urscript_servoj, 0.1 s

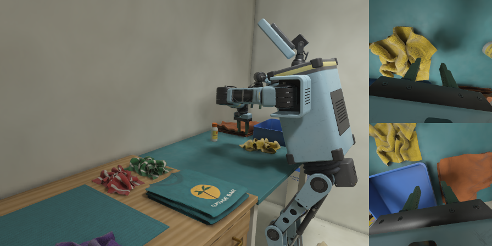R joints 93 66 -65 110 -89 98 -47, 441 -348 1026, 0 9 -100, 100 -1 0, 51. L joints 103 -3 -100 82 88 -74 -15, 414 -116 903, -3 -10 -99, 98 -18 -1, 49. Torso joints 466. Base. Camera -391 1504 1381, 60 -76 -24, -78 -62 2
servoj([1.6172, 1.1598, -1.1379, 1.9220, -1.5486, 1.7069, -0.8197]) # right
rq_move(136) # right
servoj([1.7957, -0.0574, -1.7408, 1.4297, 1.5275, -1.2987, -0.2547]) # left
rq_move(142) # left
set_torso([0.466])
set_base([0.000, 0.000, 0.0000])

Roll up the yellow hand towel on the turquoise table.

servoj([1.6170, 1.1605, -1.1377, 1.9229, -1.5484, 1.7062, -0.8194]) # right
servoj([1.7714, -0.0928, -1.7580, 1.3711, 1.5322, -1.3175, -0.4188]) # left
set_base([0.000, 0.000, 0.0003])
